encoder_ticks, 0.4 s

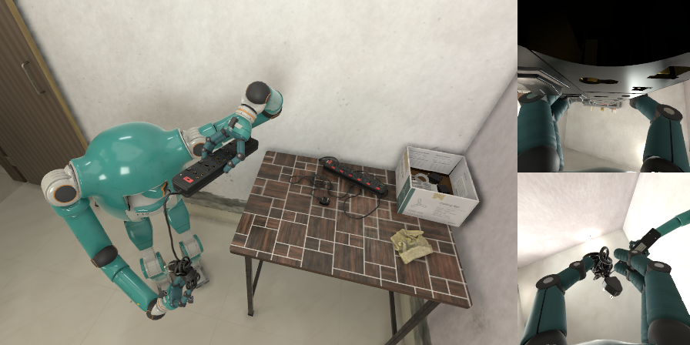R joints 41 4 -13 71 -22 69 -46, 498 17 80, 28 58 77, -90 43 0, 29, tips 0 -23 145, 12 22 147, -12 23 147. L joints 34 108 42 111 145 -71 -108, 390 202 438, 30 -76 -58, 93 37 0, 62, tips 0 37 145, 12 -42 145, -12 -41 147. Torso joints 355. Camera 977 -9 972, -63 37 -68, 51 86 0
2519,2099,1898,2858,1796,2833,1529,29,0,-23,145,12,22,147,-12,23,147,2437,3278,2527,3311,3693,1235,818,62,0,37,145,12,-42,145,-12,-41,147,355

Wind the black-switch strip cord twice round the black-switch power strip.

2532,2086,1891,2879,1788,2794,1532,28,0,-23,145,12,22,147,-12,23,146,2438,3274,2529,3312,3693,1237,819,47,0,7,136,12,-23,143,-12,-8,139,355
